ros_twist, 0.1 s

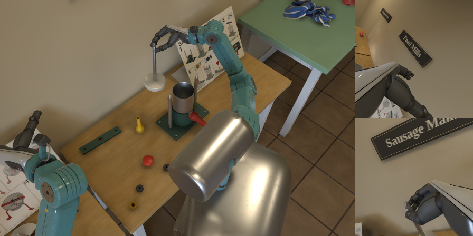R 467 -433 1253, 56 68 -47, 79 -61 5, 8, tips 15 32 124, 24 56 126, 7 55 125. L 541 131 1467, 64 -76 -11, -75 -65 14, 96, tips 15 12 123, 21 -106 124, 4 -106 125. Base. Camera 44 336 2048, 23 -52 -82, -92 -40 0

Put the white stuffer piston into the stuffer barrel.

right_twist: {linear: {x: -0.130, y: -0.115, z: 0.031}, angular: {x: 0.01, y: 0.05, z: 0.05}}
right_gripper: {position: 0.000}
right_thumb: {thumb_x: 0.000, thumb_y: 0.000, thumb_z: 0.000}
right_index: {index_x: 0.000, index_y: 0.000, index_z: 0.000}
right_middle: {middle_x: -0.005, middle_y: 0.006, middle_z: 0.012}
left_twist: {linear: {x: 0.000, y: 0.000, z: 0.000}, angular: {x: 0.00, y: 0.00, z: 0.00}}
left_gripper: {position: 0.096}
left_thumb: {thumb_x: 0.000, thumb_y: 0.000, thumb_z: 0.000}
left_index: {index_x: 0.000, index_y: 0.000, index_z: 0.000}
left_middle: {middle_x: 0.000, middle_y: 0.000, middle_z: 0.000}
cmd_vel: {linear: {x: 0.000, y: 0.000}, angular: {z: 0.00}}
